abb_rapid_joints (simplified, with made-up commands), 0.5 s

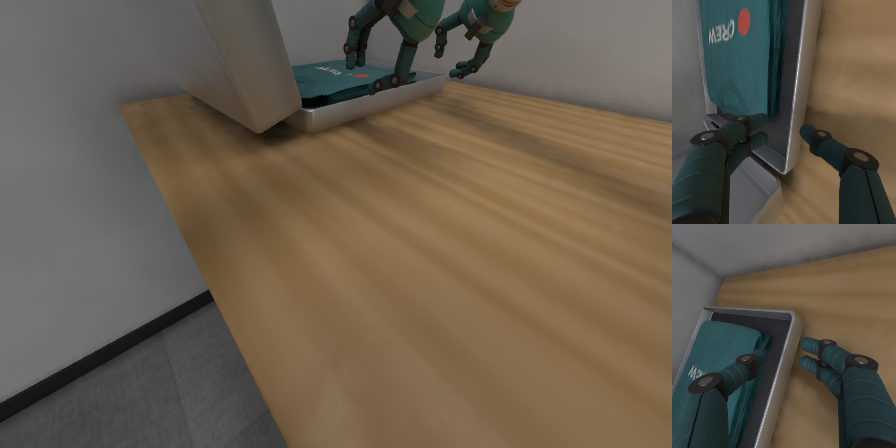R joints 79 39 -32 55 42 -52 151, 812 -247 79, 73 9 -67, -37 -78 -51, 34, tips 0 -26 145, 12 25 146, -12 25 147. L joints 117 6 -94 48 -114 86 -67, 645 -49 84, 51 39 -77, -54 -54 -64, 34, tips 0 26 146, 12 -25 146, -12 -25 147. Torso joints 422. Base. Head 0 42. Camera 185 0 161, 74 0 -67, 0 -100 0
T_ROB_R: MoveAbsJ [79.5,39.3,-32.4,55.0,42.5,-52.1,150.5], v10, fine, tool0;
T_ROB_R: g_MoveTo 34.2;
T_ROB_R: Set_thumb [0.0,-26.3,145.3];
T_ROB_R: Set_index [11.5,25.3,146.3];
T_ROB_R: Set_middle [-11.5,24.7,146.6];
T_ROB_L: MoveAbsJ [116.7,6.4,-93.8,47.8,-114.5,86.1,-66.7], v10, fine, tool0;
T_ROB_L: g_MoveTo 34.0;
T_ROB_L: Set_thumb [0.0,26.2,145.7];
T_ROB_L: Set_index [11.5,-24.8,146.4];
T_ROB_L: Set_middle [-11.5,-25.0,146.7];
Set_torso [422.0];
Set_base [0.0,0.0,0.0];
Set_head [0.1,42.0];

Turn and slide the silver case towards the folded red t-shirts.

T_ROB_R: MoveAbsJ [80.8,37.2,-32.7,50.4,42.5,-49.9,148.9], v40, fine, tool0;
T_ROB_R: Set_thumb [0.0,-26.4,145.2];
T_ROB_R: Set_index [11.5,25.4,146.2];
T_ROB_R: Set_middle [-11.5,24.6,146.5];
T_ROB_L: MoveAbsJ [115.8,6.1,-94.3,47.0,-114.9,85.2,-66.8], v20, fine, tool0;
T_ROB_L: g_MoveTo 33.8;
T_ROB_L: Set_index [11.5,-24.9,146.3];
T_ROB_L: Set_middle [-11.5,-25.1,146.7];
Set_base [-0.1,-0.1,0.0];
